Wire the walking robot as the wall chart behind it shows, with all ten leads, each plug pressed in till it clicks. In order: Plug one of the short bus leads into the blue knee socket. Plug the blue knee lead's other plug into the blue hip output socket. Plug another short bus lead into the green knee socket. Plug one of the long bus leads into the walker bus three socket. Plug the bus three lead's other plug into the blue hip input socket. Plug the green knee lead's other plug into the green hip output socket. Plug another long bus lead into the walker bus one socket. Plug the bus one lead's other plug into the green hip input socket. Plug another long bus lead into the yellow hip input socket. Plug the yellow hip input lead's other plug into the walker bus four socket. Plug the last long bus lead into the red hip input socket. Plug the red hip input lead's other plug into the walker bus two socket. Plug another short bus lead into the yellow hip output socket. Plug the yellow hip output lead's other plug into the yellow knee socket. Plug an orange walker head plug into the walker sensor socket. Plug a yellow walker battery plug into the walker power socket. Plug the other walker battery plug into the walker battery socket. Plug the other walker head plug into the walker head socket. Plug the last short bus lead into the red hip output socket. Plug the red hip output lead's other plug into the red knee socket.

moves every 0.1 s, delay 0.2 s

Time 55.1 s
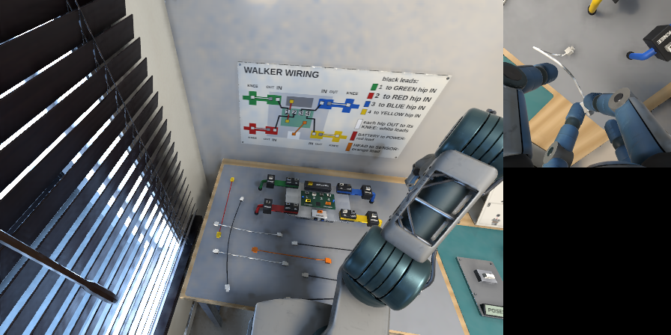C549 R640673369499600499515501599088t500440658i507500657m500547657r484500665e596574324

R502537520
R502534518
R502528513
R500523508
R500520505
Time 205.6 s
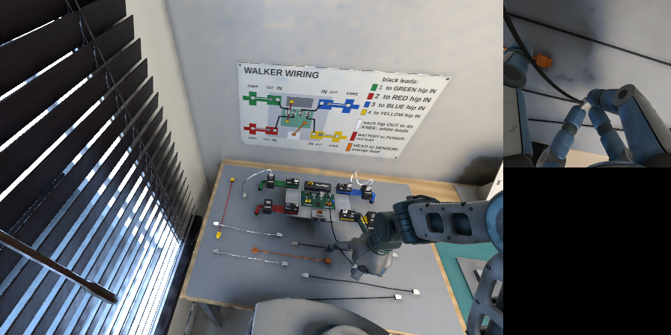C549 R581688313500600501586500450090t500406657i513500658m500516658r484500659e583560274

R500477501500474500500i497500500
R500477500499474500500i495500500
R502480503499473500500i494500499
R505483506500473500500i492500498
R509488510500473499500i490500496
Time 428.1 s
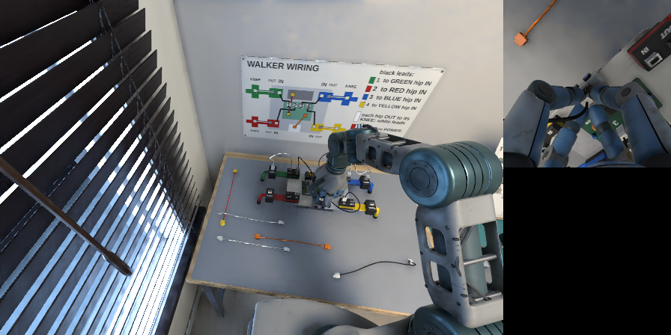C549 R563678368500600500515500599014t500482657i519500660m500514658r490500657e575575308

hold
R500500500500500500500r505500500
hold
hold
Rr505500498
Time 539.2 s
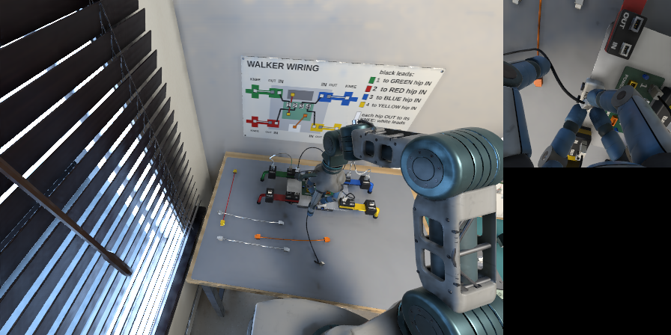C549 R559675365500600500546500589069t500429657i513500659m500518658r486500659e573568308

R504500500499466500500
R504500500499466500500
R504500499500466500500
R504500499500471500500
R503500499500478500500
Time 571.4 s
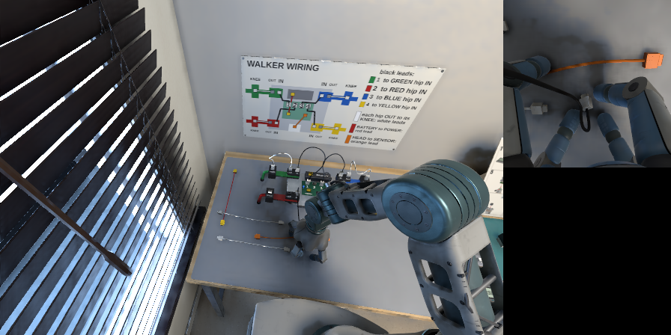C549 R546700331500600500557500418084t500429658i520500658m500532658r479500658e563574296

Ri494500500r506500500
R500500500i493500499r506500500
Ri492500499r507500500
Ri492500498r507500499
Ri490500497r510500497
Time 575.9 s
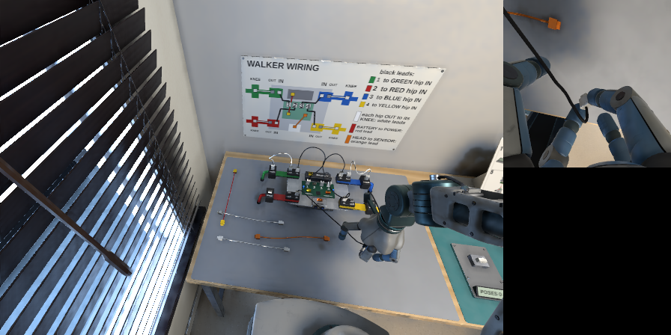C549 R583675319500600500579500438084t500429658i514500660m500532658r486500660e584557269

R506499492
R505499492
hold
hold
hold
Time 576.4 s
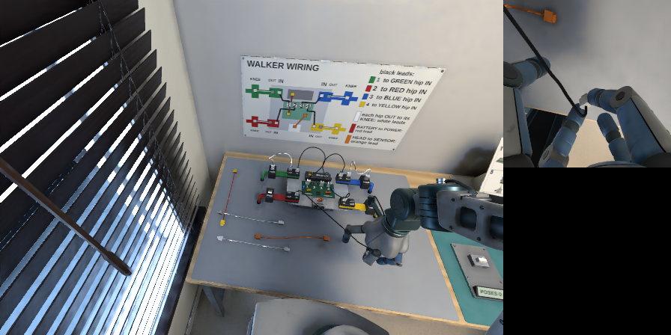C549 R586674316500600500579500438084t500429658i514500660m500532658r486500660e585557266

Ri494500496m500494501r506500496
Ri493500496r507500496
Ri492500496m500494501r509500496
Ri488500494m500492500r512500494
Ri486500493m500493499r514500493
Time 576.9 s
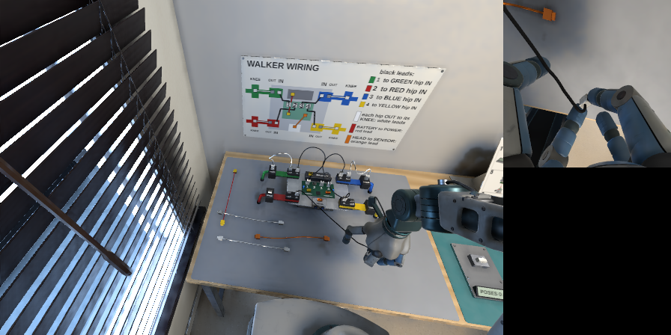C549 R586674316500600500579500438079t500429658i515500660m500528658r487500659e585557266

hold
hold
hold
hold
R499500502500493500500
R497499505500485501500
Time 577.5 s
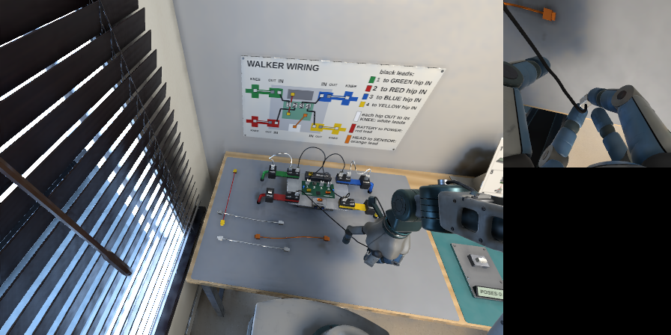C549 R586674316500600500579500438072t500429658i515500660m500521658r488500659e585557266

R495498508500480501500
R494498509501477500500
R493498508501476500500
R493498508500477500500e497503504
R494498508500479500500
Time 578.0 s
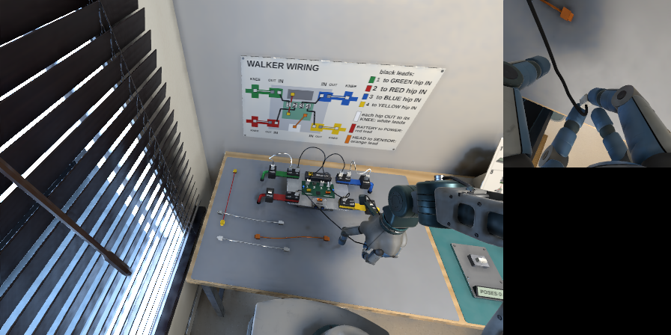C549 R583674319500600500594500466072t500429658i515500660m500521658r487500659e585557268

R495499506500482500500
R497499504500489500500
R499500502
hold
R500500500
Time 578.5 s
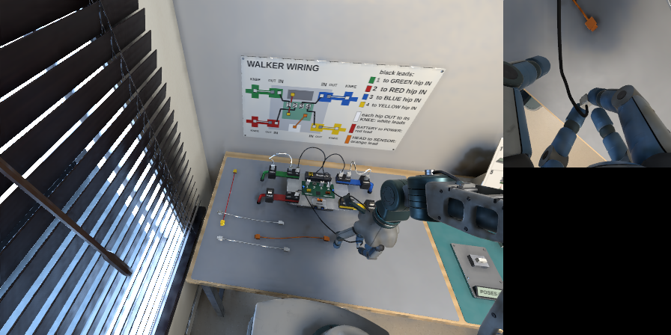C549 R581673322500600500600500496072t500429658i515500660m500521658r487500659e584558270

Rt500511500i492500497m500494500r504500498
Rt500524500i488500494r507500496
Rt500517502i486500493m500494500r510500495
Rt500513503r513500493
Rt500513502i486500493r514500493
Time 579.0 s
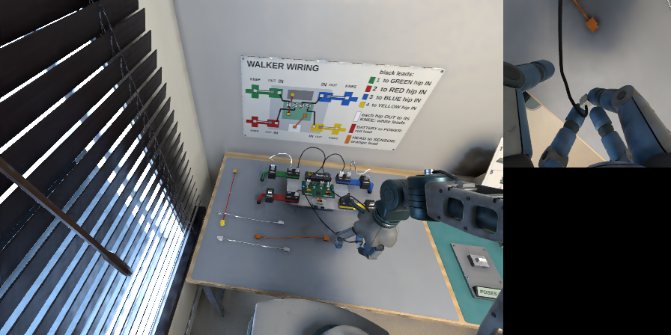C549 R581673322500600500600500496051t500445658i514500660m500516658r486500659e584558270

Rt500515500
Rt500517499
Rt500517498
hold
hold
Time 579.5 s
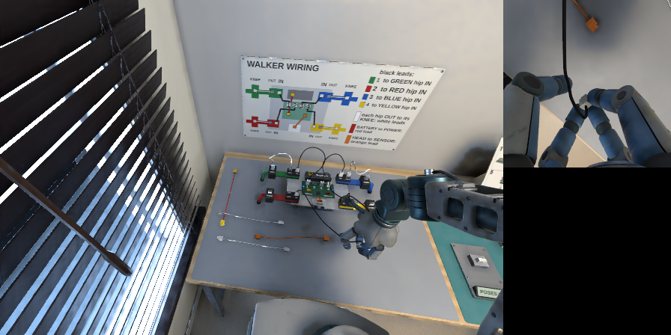C549 R581673322500600500600500496025t500470660i514500660m500514658r487500659e584558270

hold
hold
Rt500508499i495500498m500495500r503500499
hold
Rt500507499i495500498m500494500
Rt500506500m500494500r504500498
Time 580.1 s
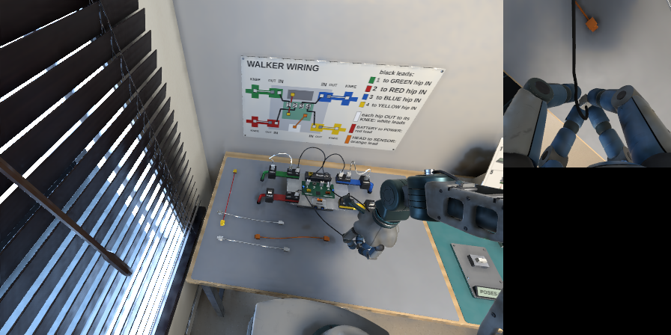C549 R581673322500600500600500496010t500482658i514500660m500511658r486500660e584558270

Rt500502499i493500497m500497498r506500497
Rt500511494i479500489m500484490r520500489
Rt500520489i466500479m500471480r533500480
Rt500525485i459500470m500464472r541500471
Rr540500471
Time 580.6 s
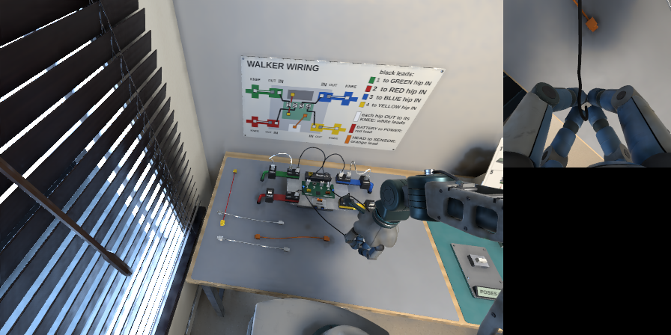C549 R581673322500600500600500496004t500486657i513500659m500508658r487500659e584558270

Rm500465473
Rt500522487i480500488r520500488
Ri506500500r494500500
Rr488500503
Ri506500500r486500505
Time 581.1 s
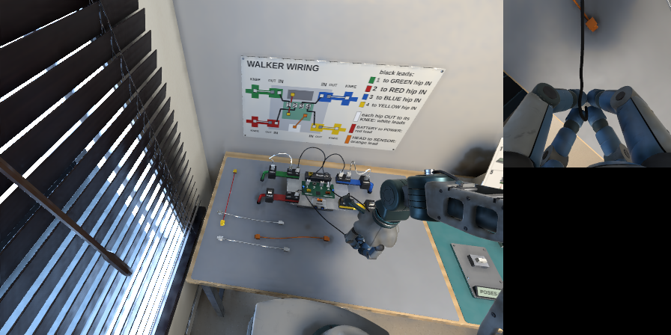C549 R581673322500600500600500496003t500486657i514500659m500508658r486500659e584558270

Ri506500500r486500504
Ri506500500r487500503
Ri506500499r490500501
Ri507500500r490500501
Ri509500501r490500500
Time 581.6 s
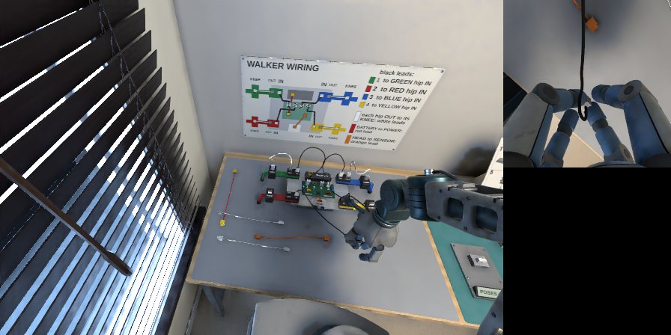C549 R581673322500600500600500496002t500486657i524500659m500508657r466500664e584558270

hold
hold
hold
R496498504500492500500i511500501r488500500
R492497509500484500500r488500500
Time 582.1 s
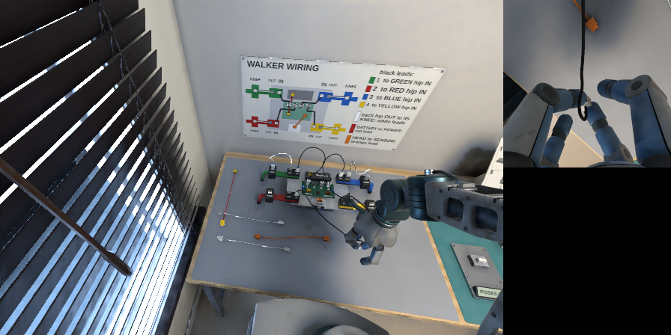C549 R581673322500600500600500496002t500486657i531500660m500508657r457500664e584558270

R488495513500477500500i511500501r488500500
R486494515500472500500i509500500r488500499
R485494516500470500500r489500499
R484494517500470500500i504500500r489500498
R484494517500470500500
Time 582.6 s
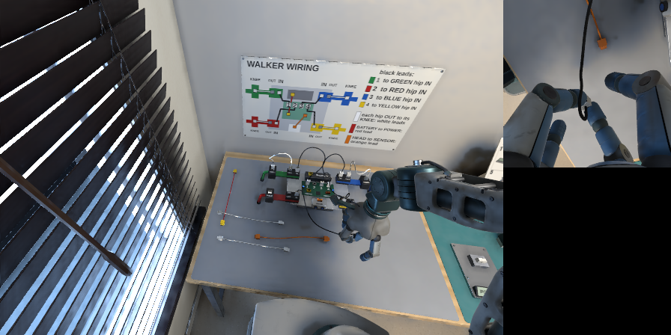C549 R574670330500600500590500543002t500486657i546500661m500508657r439500663e582558275

R484493517500470500500
R485494516500470500500
R484494517500470500500
R484494519500471500500
R485495522500473500500
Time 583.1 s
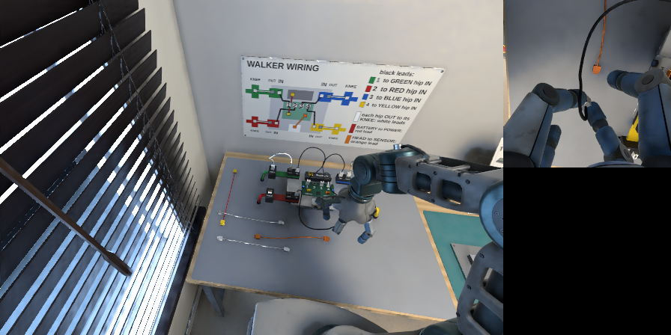C549 R566667338500600500558500582002t500486657i547500661m500508657r433500662e579559282

R486496526500476500500e493508518
R487497529501481500500
R489498528501486500500
R492499525500490500500
R495500515500494500500
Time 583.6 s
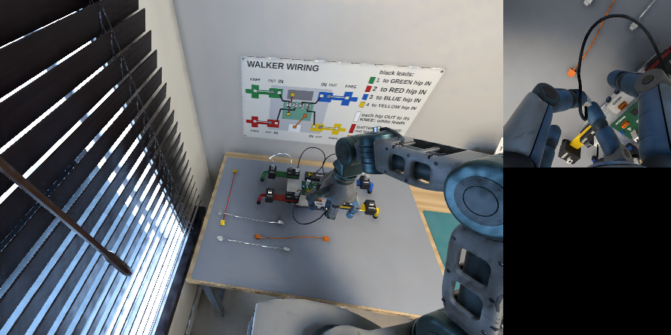C549 R559665352500600500521500598002t500486657i547500661m500508657r433500662e576562292

hold
hold
hold
hold
R501502511
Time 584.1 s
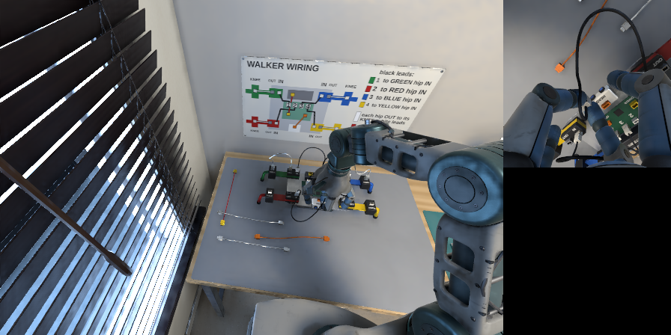C549 R558665355500600500515500599002t500486657i547500661m500508657r433500662e575563295

R501505523501500499500
R500507531
R501507534
R502506537
R503506540
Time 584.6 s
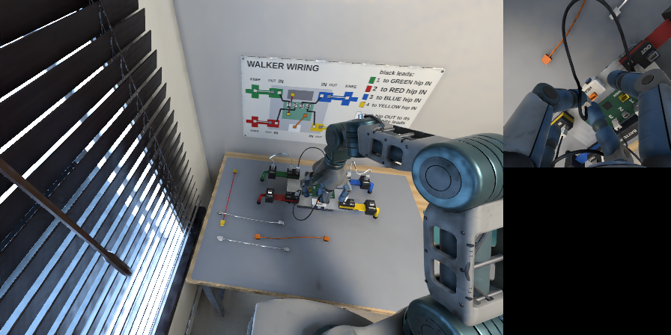C549 R559668369501600500515500599002t500486657i547500661m500508657r433500662e573568306

R505504544
R506504544
R505510534e498521526
R503516521
R501511509
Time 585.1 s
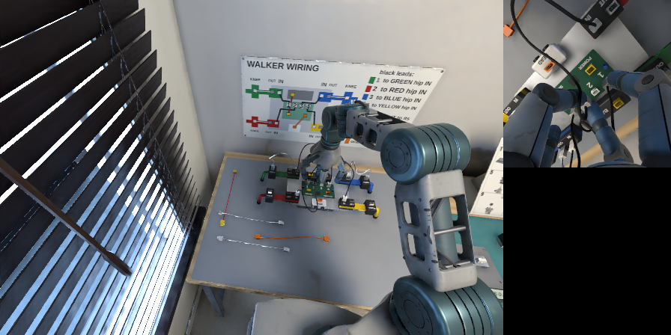C549 R561671388500600500515500599002t500486657i547500661m500507657r433500662e572577322

R500504503
hold
hold
hold
hold
